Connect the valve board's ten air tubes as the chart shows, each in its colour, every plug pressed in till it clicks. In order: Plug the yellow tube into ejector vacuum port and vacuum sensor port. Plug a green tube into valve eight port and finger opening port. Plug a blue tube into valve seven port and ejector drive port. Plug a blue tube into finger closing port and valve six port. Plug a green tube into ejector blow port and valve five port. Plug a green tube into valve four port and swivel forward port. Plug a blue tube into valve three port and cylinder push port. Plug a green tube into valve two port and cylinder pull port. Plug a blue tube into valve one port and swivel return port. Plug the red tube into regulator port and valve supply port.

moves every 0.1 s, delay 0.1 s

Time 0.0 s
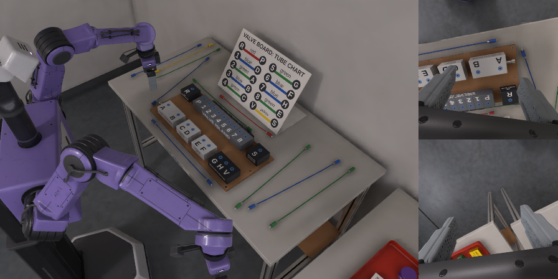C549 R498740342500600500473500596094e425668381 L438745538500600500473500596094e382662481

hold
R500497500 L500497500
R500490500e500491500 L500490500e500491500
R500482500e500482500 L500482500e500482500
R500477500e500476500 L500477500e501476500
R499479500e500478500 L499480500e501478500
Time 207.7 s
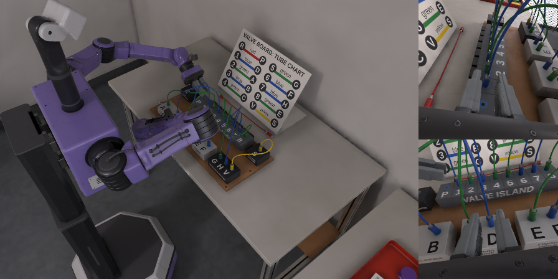C549 R473778513571545554561499421024e491706441 L491778561555539427420500440024e381732582

R509430497490495512500 L498429501508500506500
R516436498488494514500 L499436499510500508500
R521445499486493517500 L500445498511499509500
R525457499485492518500 L500457497513499510500
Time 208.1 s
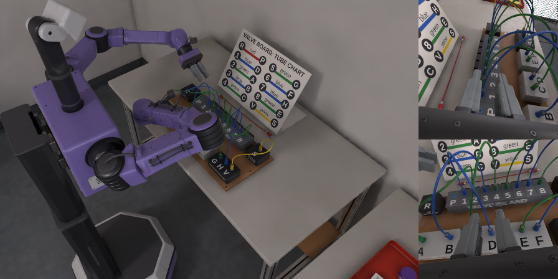C549 R475758512563558551564498423024e496700423 L490758561553549431420500440024e379721583

R527466499484492519500 L501467497513499510500
R528475499483492519500 L501474497513500510500
R528480499483492518500 L501480498513500510500
R528484499482492518500 L500484498514500511500e512470492
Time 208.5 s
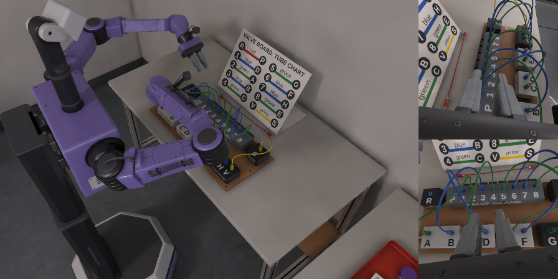C549 R483748511546577544570498429024e497700413 L490747560548563438421500439024e381712582

R528487499482492518500 L500487498514500511500
R528489499481492517500 L500489497514499511500
R528492499481492517500 L501491497514499510500
R528494499481492516500 L501493497514499510500
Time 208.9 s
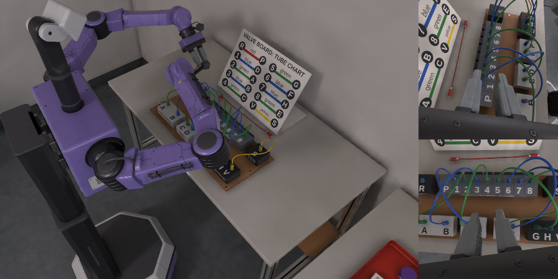C549 R492744511528591531576499435024e497699413 L490744560540575448421500439024e385704580

R528495499480492516500 L500495497513500510500
R528496499480492515500 L500497497513500511500
R528497498480493515500 L500497497513500510500
R525498499482493513500 L501498498512499510500
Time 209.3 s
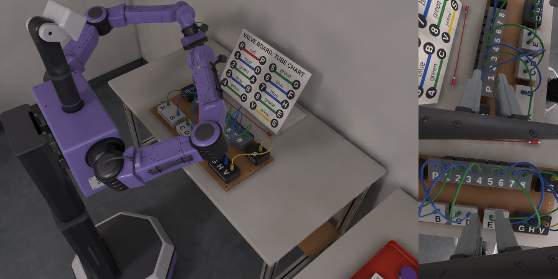C549 R500743510511599513581499442024e495696421 L490742559532585459421500439024e390698576

R522499499484494511500 L500499498511499508500
R515499499489495507500 L500499498508499506500
hold
hold
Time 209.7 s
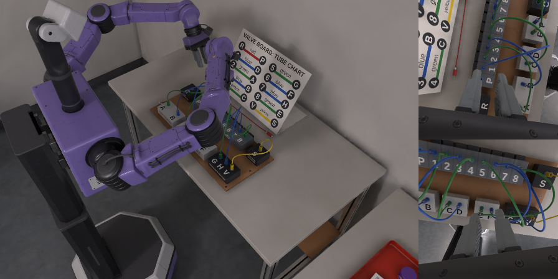C549 R506743510499600498585500447024e492694429 L491742558525592469421500438024e393694573

R501500500
hold
L500500500
B501500500
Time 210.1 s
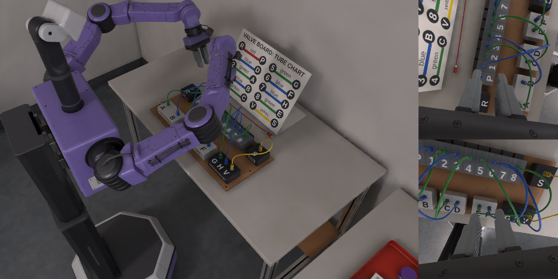C549 R507743510498600496585499447024e492694430 L490742558524592470422501438024e393694573

B509500500
B523500500
B539500500
R505503503 B550500500
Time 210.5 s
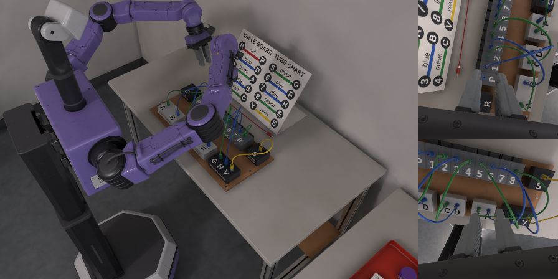C549 R512742513499600497585499447024e498694434 L496741561525592470421501438024e400694577

B555500500
B551500500
B541500500
R496497497500500500500 B525500500
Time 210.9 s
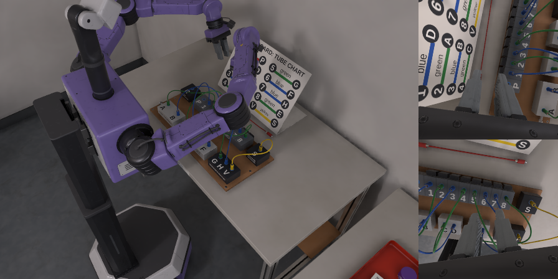C549 R531744526498600496585500447024e515694445 L515743574524592469421500438024e416694588

hold
hold
hold
hold
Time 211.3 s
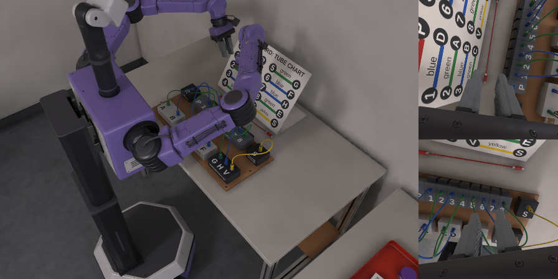C549 R532742526498600496585499447024e517694446 L515741574525592470421501438024e419694589

hold
hold
hold
hold
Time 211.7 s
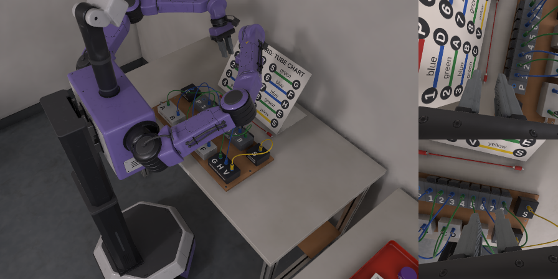C549 R533743526498600496585500447024e517694446 L516742574524592470421500438024e419694589

R503499498499495501500 L498499499503500502500
R509500498497489502500 L498501501506500504500
R515501497495482502500 L498501502509500507500
R518502495494478502500 L497502502511499509500
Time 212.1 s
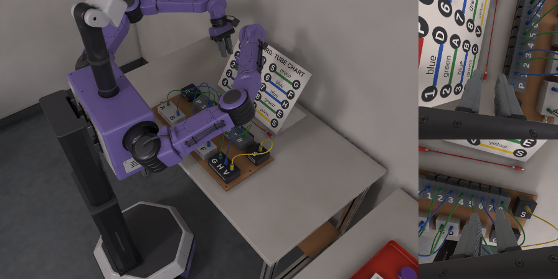C549 R534743526497600494589500454024e516693447 L515742574522594474421501438024e420693588

R519502494493475502500 L496502502512499510500
R519503494493474502500 L495503502513499511500
R520504494493473502500 L496504502514500511500
R521505494492473501500 L496505503514500511500
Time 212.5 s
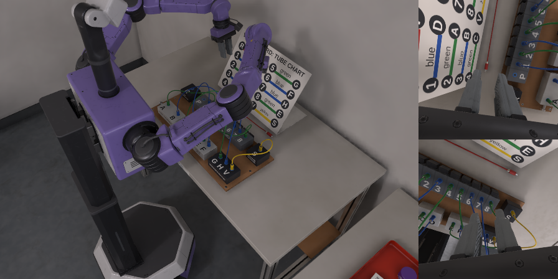C549 R540744524497599486598500478024e514693452 L514743575512598486422501438024e424689583

R521506494492473501500 L496507502514500511500
R521507494492473500500 L496508502514499511500
R520509494492473500500 L495510502514499511500
R520512494492473499500 L495512502514499511500
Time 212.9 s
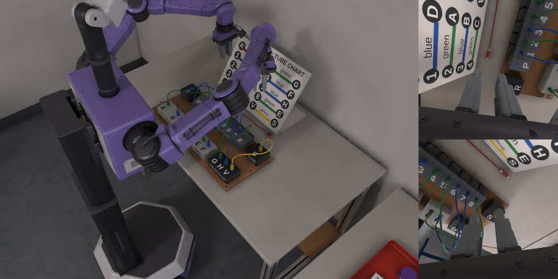C549 R546746522501598478600500506024e512693457 L513745576501600500422501437024e429686578

R520515493492473498500 L495515502514500511500
R521519493493473498500 L496519502514500512500
R521525493493473497500 L496525502514500512500
R520532493493473497500 L496533502513500511500
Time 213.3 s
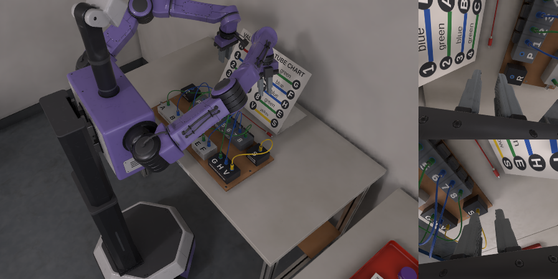C549 R552751520510596472594500533024e512695459 L512750576489598514422500437024e434686572

R519546494494475497500 L496547502512500510500
R516558495494478497500 L496560502511500509500
R513570496496483497500 L497570502509500507500
R510575497497487498500 L498576501507500505500
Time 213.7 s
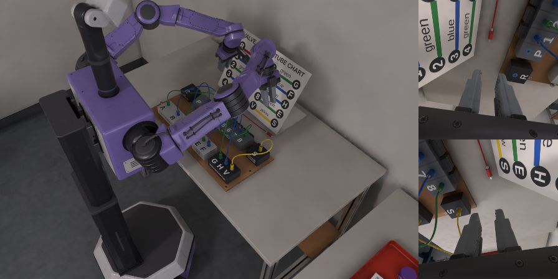C549 R557766518520593469584500554024e514701459 L511766577480595525422500437024e441692569

R507574498498490498500 L499574501505500504500
R504569499499492499500 L499569500504500503500
R502557499 L499557500
R501545499500496499500 L499544499
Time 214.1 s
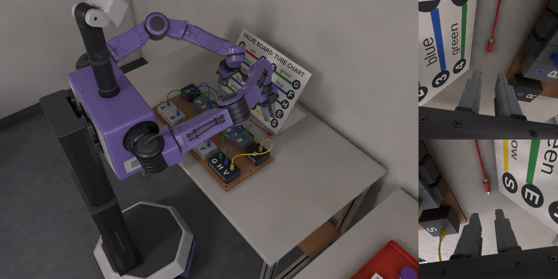C549 R559787518524592470578500562024e516712460 L510786577476592530422500437024e446704567

R501529499 L499529500
hold
hold
hold
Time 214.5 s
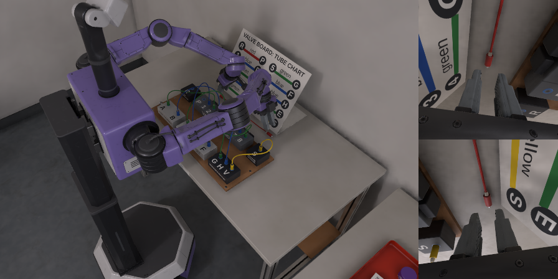C549 R559794518525592470577500563024e516716461 L510794577476592530422500437024e447708567

hold
hold
R500508500500501500500 L500508500
R500517501500502500500 L501517500
R500525501 L501526500
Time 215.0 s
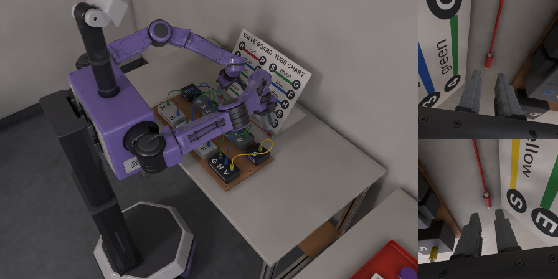C549 R559795518525592470578500563024e515717461 L510795577476592530422500437024e448710567

R501529502 L502529501
R501527501500501500500 L501528501
R500523500 L500523501
R500515500 L500515500
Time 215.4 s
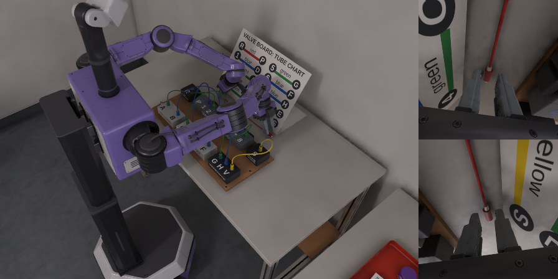C549 R560804518524592469579500562024e514722464 L511804577475592530422500437024e449715566

hold
hold
hold
hold
R500501500500500500477 L500500500500500500477
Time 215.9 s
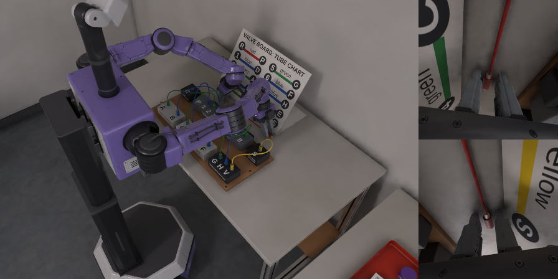C549 R560805518524592470579500562024e514724464 L511805577476592530422500437024e449717566

hold
hold
hold
R500499500 L500499500
R500490500 L500489500
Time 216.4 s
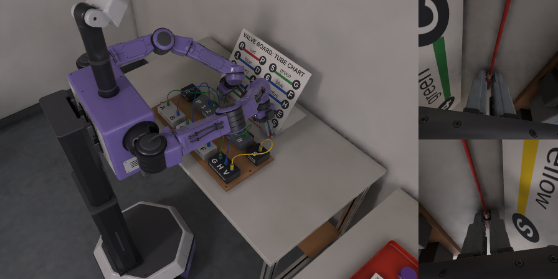C549 R560805518524592469579500562012e514724464 L511806577476592530422500437012e449717566

R499477500500501500500 L500477500
R498459501500503500500 L499459500499500499500
R496445502500506500500 L497445500497500498500
R493434503500510501500 L495434501495500496500
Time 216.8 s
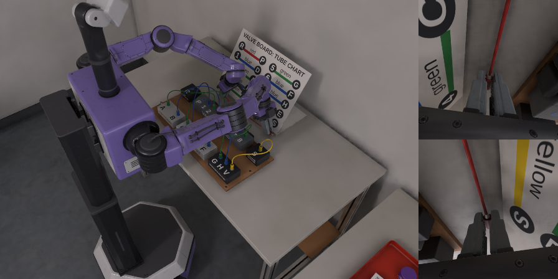C549 R559799518524592469579500561012e515718463 L511799577476592530422500437012e447710568

R491427505501514501500 L494427501493500495500
R488423506502518502500 L493423502491500493500
R485422508502520502500 L492421502489500492500
R482425509503523502500 L490424502487500491500
